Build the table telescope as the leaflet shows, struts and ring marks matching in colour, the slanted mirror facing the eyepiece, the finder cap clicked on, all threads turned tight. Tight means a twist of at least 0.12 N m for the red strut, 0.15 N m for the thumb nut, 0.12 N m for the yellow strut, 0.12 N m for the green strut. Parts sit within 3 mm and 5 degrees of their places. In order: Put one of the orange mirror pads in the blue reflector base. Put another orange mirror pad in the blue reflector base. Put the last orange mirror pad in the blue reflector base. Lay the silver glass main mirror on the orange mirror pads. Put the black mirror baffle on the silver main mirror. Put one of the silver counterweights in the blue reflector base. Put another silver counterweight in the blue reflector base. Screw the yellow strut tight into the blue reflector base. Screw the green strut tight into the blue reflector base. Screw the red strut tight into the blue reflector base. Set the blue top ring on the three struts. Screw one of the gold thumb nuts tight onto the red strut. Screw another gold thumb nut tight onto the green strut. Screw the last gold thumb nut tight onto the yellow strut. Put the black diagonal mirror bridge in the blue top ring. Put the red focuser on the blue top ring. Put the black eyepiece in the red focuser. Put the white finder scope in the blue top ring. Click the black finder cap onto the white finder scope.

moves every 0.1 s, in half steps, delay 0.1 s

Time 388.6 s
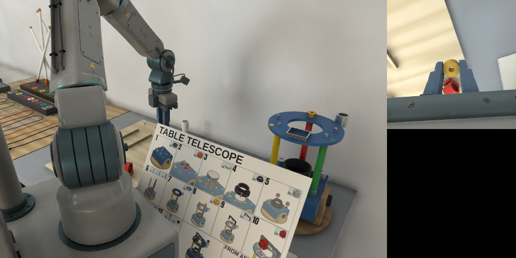C527 R476616476500600501563501422024e436501422

R593452463498492499500
R594452461498492499500
R594454461500492500500
R593454463500492500500
R594454461500492500500
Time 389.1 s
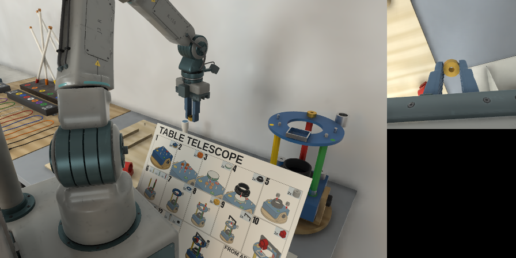C527 R501603466500600501568501427024e449495416

R593454460500492500500e539492486
R594456458501492498500e537494490
R592458457501492498500e539496491
R593458455500492500500
R593458455498492499500
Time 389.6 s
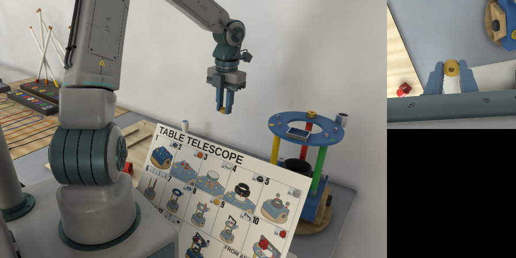C527 R526591455500600501574501432024e460492412

R593460455498492499500
R592462453500492500500
R593464451500490500500
R594464449500492500500
R592466448500492500500e553518502
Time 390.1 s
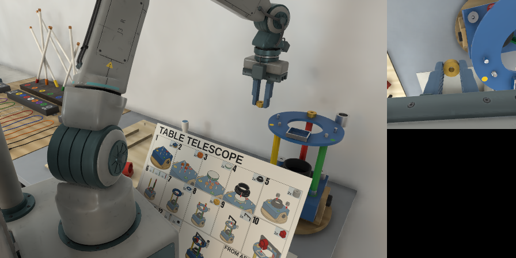C527 R550581443500600501579500439024e472493410

R591470446501492498500
R590476443501492498500
R591480437500492500500
R587488432500492500500
R574504430500492500500
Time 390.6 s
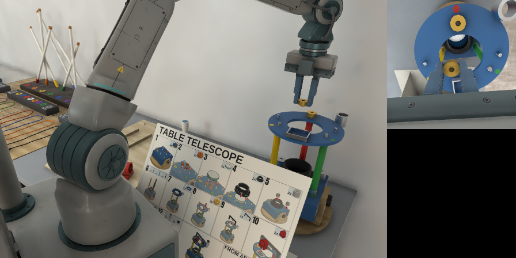C527 R574574427500600501583500445024e488498409

R555522427e544518489
R534536439499496497500
R513540457
R498530477
R496514491
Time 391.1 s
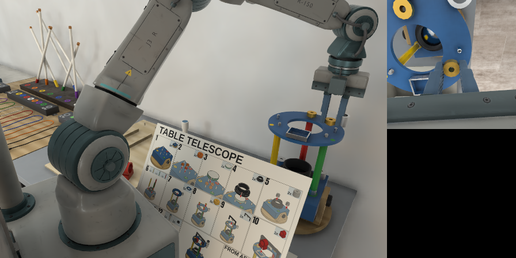C527 R585581412501600500585499448024e499502406

R498504499
hold
hold
R499500497
R496502494
R495504493
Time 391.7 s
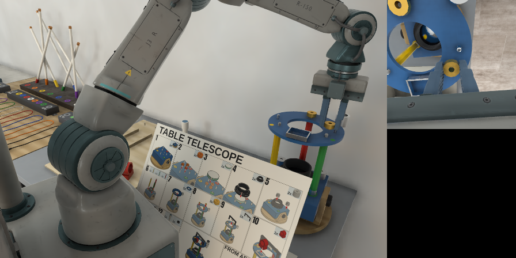C527 R584583411501600500585499448024e499502406

R493504492
R493506492
R495506493
R497508496
R499508497
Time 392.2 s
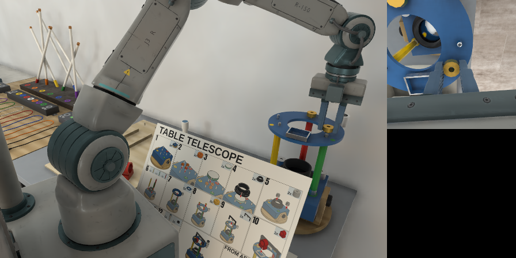C527 R583584410501600500585499448024e498501405

R498510499
R500510500
R500508500
hold
R500500500
